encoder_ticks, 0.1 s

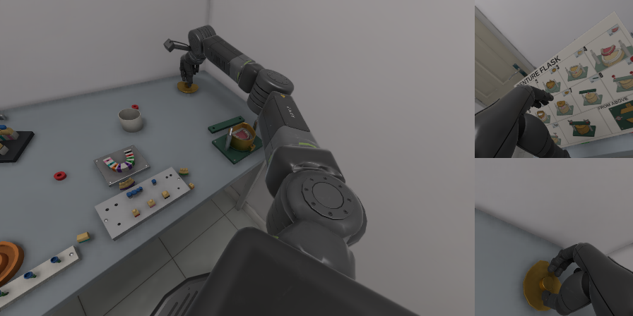R joints 97 61 -76 47 70 -57 20, 642 -636 796, 1 0 -100, 86 -52 1, 31, tips 15 25 124, 24 71 125, 6 71 125, -10 40 66, -21 39 59. L joints 76 116 -38 141 82 -50 44, 398 361 969, 34 0 -94, -94 0 -34, 96, tips 15 12 123, 21 -106 124, 4 -106 125, -13 -107 122, -28 -104 102. Torso joints 134. Base. Head -60 43. Camera 154 -72 1202, 19 -63 -75, -84 -50 21
3146,2739,1181,2583,2848,1398,2277,31,15,25,124,24,71,125,6,71,125,-10,40,66,-21,39,59,2910,3364,1621,3655,2981,1475,2554,96,15,12,123,21,-106,124,4,-106,125,-13,-107,122,-28,-104,102,134,0,0,2048,1368,2536

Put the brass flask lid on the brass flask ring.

3130,2738,1183,2582,2849,1413,2280,33,15,23,124,24,70,125,6,71,125,-10,40,66,-21,39,59,2910,3364,1621,3655,2981,1475,2554,96,15,12,123,21,-106,124,4,-106,125,-13,-107,122,-28,-104,102,134,0,0,2048,1368,2536
